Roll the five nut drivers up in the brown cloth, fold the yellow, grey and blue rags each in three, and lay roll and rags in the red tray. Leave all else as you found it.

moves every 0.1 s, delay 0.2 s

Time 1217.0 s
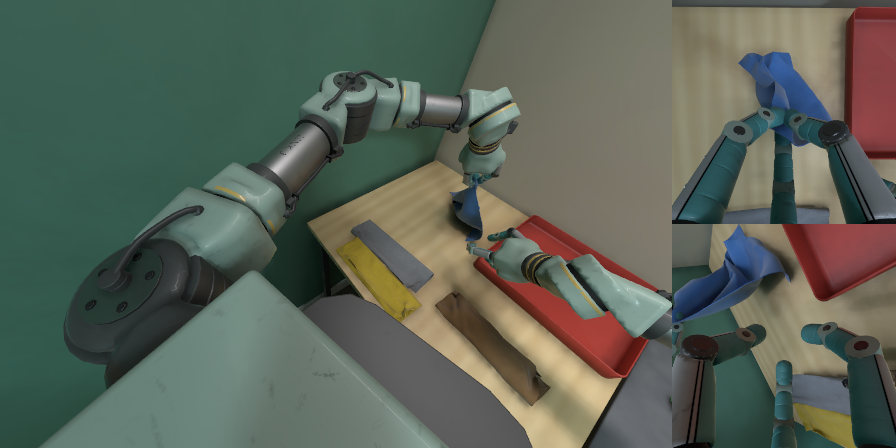C550 R598617328501567574443561445039t500472647i524514647m476514647e636563227 L602598373542587526584474453000t500507648i507498649m492495649e507540348

R496494493504499506500 L488464500498500499500
R496494493504499506500 L488463501497500499500
R495494493504499506500e502503489 L486464500496500499500
R495493494504499506500 L485466499496499499500
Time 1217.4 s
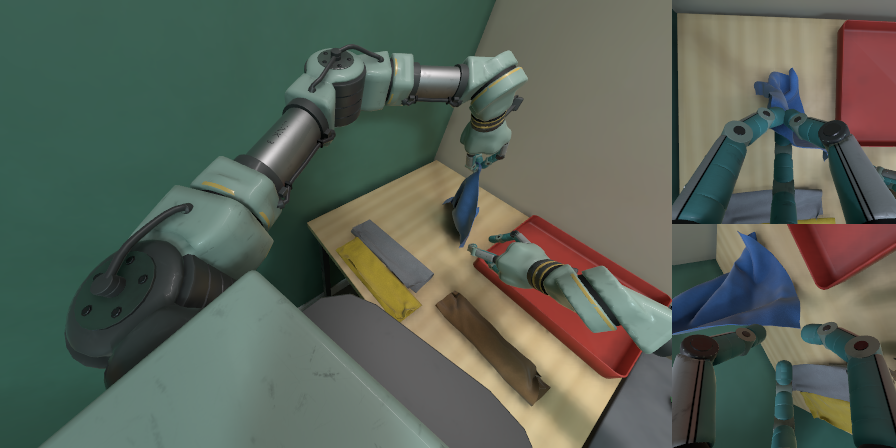C550 R597615326496563578439560448039t500472647i524514647m476514647e637566221 L598585374543587524584471454000t500507648i507498649m492495649e502532349

R495494494503499506500 L484468498496499500500
R495494494503499506500 L484470497496500500500
R495494494502499506500 L483471496495500501500
R495493495502499506500 L482473495494499501500
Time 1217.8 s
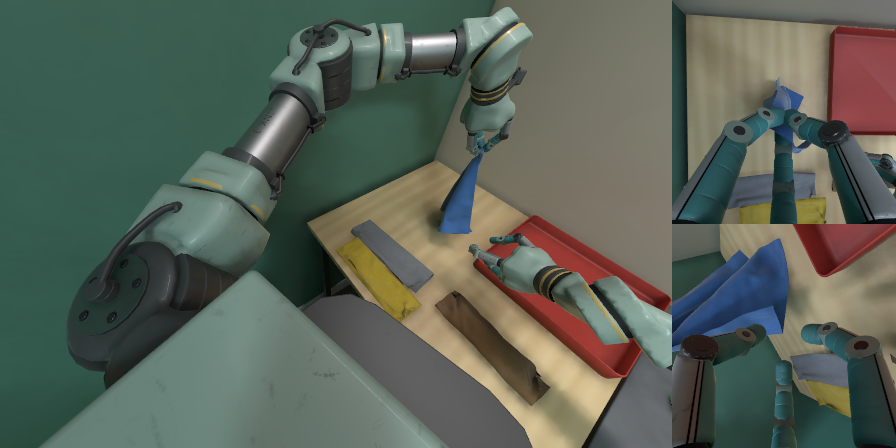C550 R595613324490559580435557450039t500472647i524514647m476514647e637567217 L593573374544587520584468456000t500507648i507498649m492495649e497526349

R495492495502499505500 L481473495494499501500
R495493495502499506500 L481474495494499501500
R495493495502499506500 L480473495494500502500
R495493495502499506500 L481474495494500502500
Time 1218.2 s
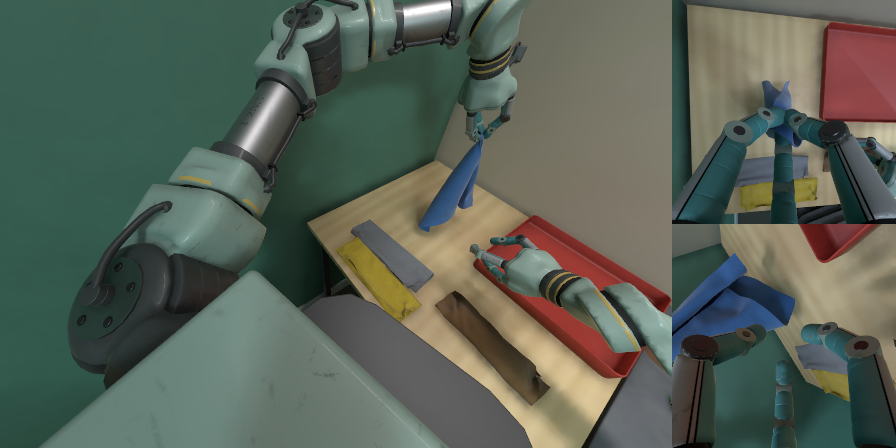C550 R594611322485556582431554451039t500472647i524514647m476514647e638568214 L588563372543589515585466459000t500507648i507498649m492495649e493521349

R495493495502499506500 L482474494494500502500
R495494495502499505500 L483476495494499501500
R496495496501499505500 L484479496495499501500
R496496497501499504500 L486483497496499501500
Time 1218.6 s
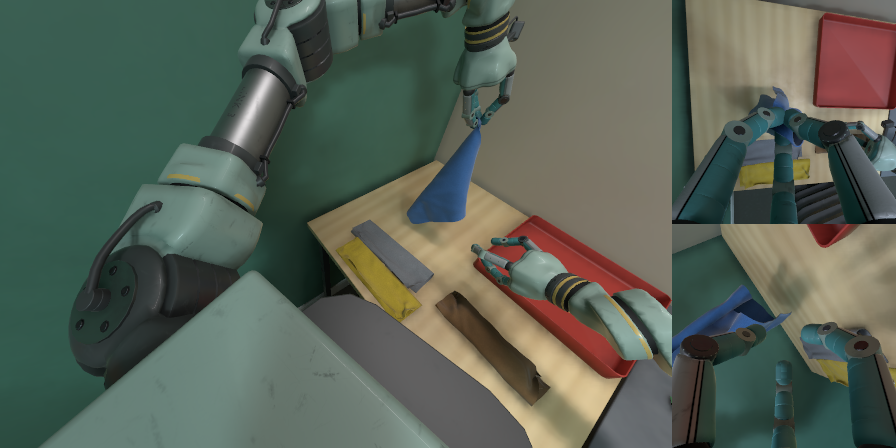C550 R593609320480553583428549451039t500472647i524514647m476514647e638569211 L581554371542591508585464462000t500507648i507498649m492495649e489516349

R497496498 L490487497497500501500
R498497498501500502500 L493491497
L496495498499500500500
hold
